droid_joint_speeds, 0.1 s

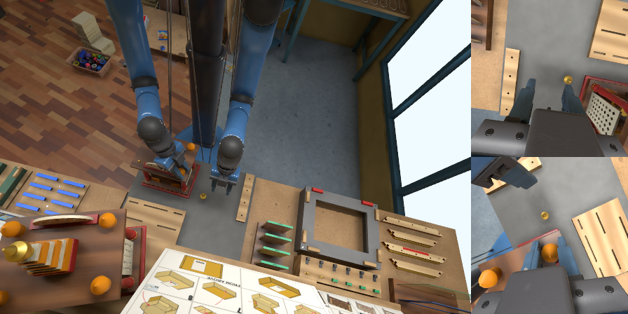R joints -31 15 106 16 -103 -38, 461 81 1024, 10 37 -92, 97 -25 0, 27. L joints 3 0 118 1 -104 -2, 471 230 984, 26 0 -97, 0 -100 0, 44. Torso joints 778. Base. Camera 767 244 1822, -47 1 -89, -22 97 13

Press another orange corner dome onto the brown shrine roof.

[0.00, 0.00, 0.01, 0.00, -0.01, 0.00, 1.00, 0.00, 0.00, 0.01, 0.00, -0.01, 0.00, 0.53, -0.002, 0.000, 0.000, 0.00]
